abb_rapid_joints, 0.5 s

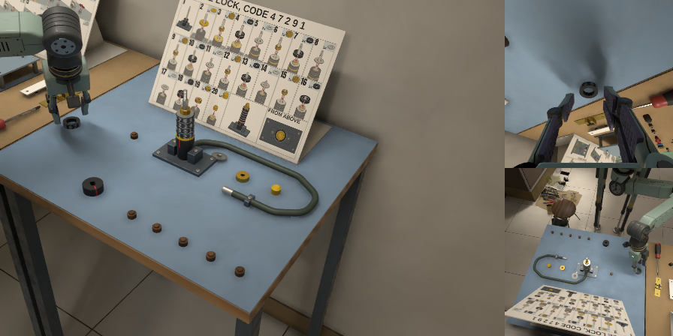R joints -69 108 83 109 94 93 84, 731 174 51, 23 34 -91, -83 56 0, 49. Torso joints 577. Base. Camera 80 -643 679, 70 37 -61, 52 -85 8
MoveAbsJ [-68.7,108.4,83.3,108.9,94.3,92.9,83.6], vmax, fine, tool0;
g_MoveTo 49.3;
Set_torso [577.2];
Set_base [0.0,0.0,0.0];

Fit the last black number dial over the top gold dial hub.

MoveAbsJ [-67.7,105.0,82.1,99.1,85.9,94.7,92.1], vmax, fine, tool0;
Set_base [0.1,0.2,0.0];
